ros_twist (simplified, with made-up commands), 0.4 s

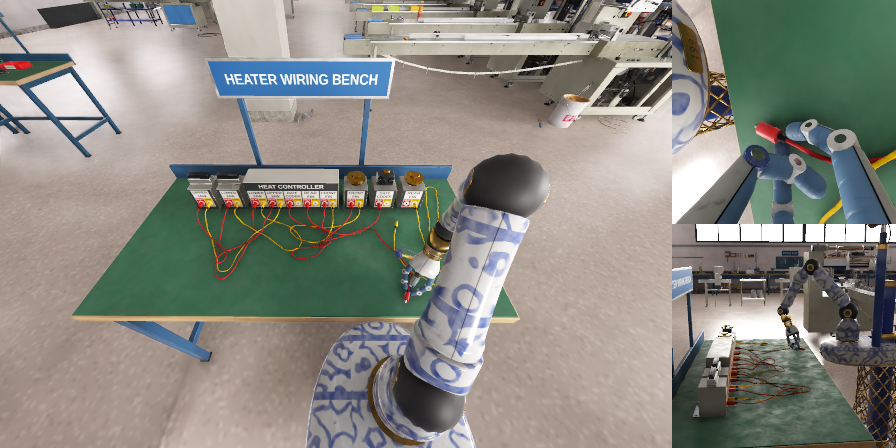R 340 -88 14, -34 32 -88, 65 -60 -47, 20, tips 0 28 102, 12 4 144, -12 4 144. Base. Head 0 49. Camera 18 151 712, 66 0 -75, 0 -100 0

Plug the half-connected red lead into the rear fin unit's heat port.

twist: {linear: {x: 0.000, y: 0.001, z: 0.000}, angular: {x: 0.00, y: 0.00, z: 0.00}}
gripper: {position: 0.041}
thumb: {thumb_x: 0.000, thumb_y: -0.002, thumb_z: -0.004}
index: {index_x: 0.006, index_y: 0.023, index_z: 0.001}
middle: {middle_x: -0.006, middle_y: 0.018, middle_z: 0.003}
cmd_vel: {linear: {x: 0.000, y: 0.000}, angular: {z: 0.000}}
head: {pan: 0.00, tilt: 0.00}
